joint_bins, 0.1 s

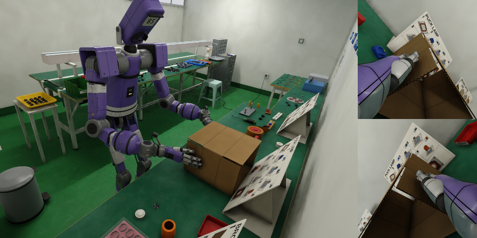R joints 27 17 -22 85 99 -22 14, 531 -18 917, 20 98 -3, 97 -20 -14, 31, tips 55 104 74, 27 144 96, 5 156 99, -18 146 97. L joints 26 12 13 78 93 -57 7, 530 177 918, 20 -98 -3, -97 -20 14, 31, tips 55 -103 75, 27 -144 96, 4 -155 99, -18 -145 97. Torso joints 488. Base. Camera 980 -746 1522, -53 71 -46, 78 63 8

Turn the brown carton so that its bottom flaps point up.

133 139 117 137 103 135 170 76 128 128 128 128 128 128 127 127 129 128 127 129 127 132 125 138 120 130 148 77 128 128 128 128 128 128 128 128 128 128 128 128 128 128 128 128
